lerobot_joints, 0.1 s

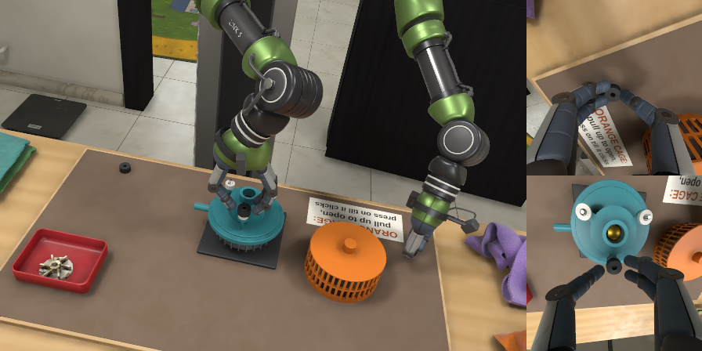R joints -24 25 53 -28 -97 -58, 535 -49 138, 2 12 -99, 12 99 12, 27, tips 0 -23 146, 12 22 147, -12 22 146. L joints 13 22 39 38 -45 104, 543 293 29, -7 7 -100, 77 -63 -10, 13, tips 0 15 144, 12 -14 146, -12 -15 146. Torso joints 823. Base. Camera 1149 -153 740, -74 16 -65, 10 99 12
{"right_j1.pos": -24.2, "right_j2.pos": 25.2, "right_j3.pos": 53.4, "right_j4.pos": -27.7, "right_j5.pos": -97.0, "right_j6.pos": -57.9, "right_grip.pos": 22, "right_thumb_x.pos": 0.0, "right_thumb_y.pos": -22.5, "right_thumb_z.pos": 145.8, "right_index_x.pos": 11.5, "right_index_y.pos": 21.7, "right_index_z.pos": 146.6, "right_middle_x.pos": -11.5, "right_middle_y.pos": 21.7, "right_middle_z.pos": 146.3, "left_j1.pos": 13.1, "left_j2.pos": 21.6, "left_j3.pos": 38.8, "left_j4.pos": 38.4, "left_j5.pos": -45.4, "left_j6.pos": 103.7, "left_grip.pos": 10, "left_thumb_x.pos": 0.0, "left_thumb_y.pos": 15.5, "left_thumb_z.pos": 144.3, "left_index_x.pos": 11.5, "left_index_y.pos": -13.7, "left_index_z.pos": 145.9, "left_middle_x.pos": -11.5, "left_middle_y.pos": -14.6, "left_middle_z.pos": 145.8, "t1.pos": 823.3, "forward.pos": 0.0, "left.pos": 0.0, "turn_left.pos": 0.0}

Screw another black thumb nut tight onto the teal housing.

{"right_j1.pos": -25.1, "right_j2.pos": 20.1, "right_j3.pos": 61.3, "right_j4.pos": -33.5, "right_j5.pos": -82.3, "right_j6.pos": -87.1, "right_grip.pos": 21, "right_thumb_x.pos": 0.0, "right_thumb_y.pos": -22.6, "right_thumb_z.pos": 145.7, "right_index_x.pos": 11.5, "right_index_y.pos": 21.5, "right_index_z.pos": 146.5, "right_middle_x.pos": -11.5, "right_middle_y.pos": 21.8, "right_middle_z.pos": 146.2, "left_j1.pos": 13.1, "left_j2.pos": 21.6, "left_j3.pos": 38.4, "left_j4.pos": 38.2, "left_j5.pos": -45.2, "left_j6.pos": 103.8, "left_grip.pos": 0, "left_thumb_x.pos": 0.0, "left_thumb_y.pos": 8.2, "left_thumb_z.pos": 141.7, "left_index_x.pos": 11.5, "left_index_y.pos": -8.8, "left_index_z.pos": 144.4, "left_middle_x.pos": -11.5, "left_middle_y.pos": -9.1, "left_middle_z.pos": 143.7, "t1.pos": 823.1, "forward.pos": -0.1, "left.pos": 0.1, "turn_left.pos": 0.0}
